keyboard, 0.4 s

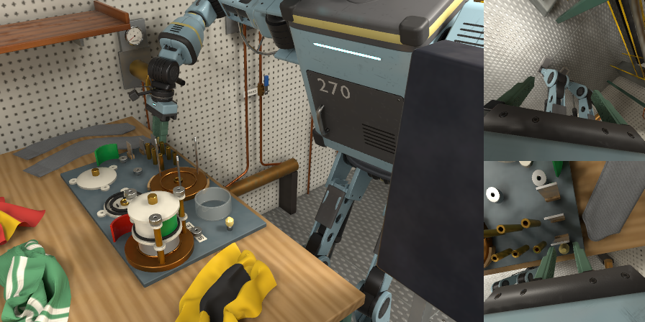R -271 640 1242, -16 98 -12, -60 0 80, 33. L 369 779 803, -26 95 15, -88 -30 37, 110. Base. Camera 1487, -1 51 86, 100 3 0

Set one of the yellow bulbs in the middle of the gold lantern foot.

R> f4 x18
